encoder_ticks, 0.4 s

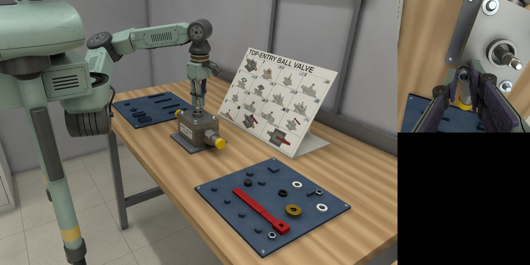R joints -70 106 70 116 67 100 19, 623 62 117, 0 1 -100, -94 -35 0, 16. Torso joints 588. Base. Camera 73 -834 534, 46 76 -46, 85 -52 0
1249,3252,2849,3366,2812,3186,2266,16,588,0,0,2048

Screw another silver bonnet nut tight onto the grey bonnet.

1249,3241,2843,3369,2818,3192,2878,14,587,0,0,2048
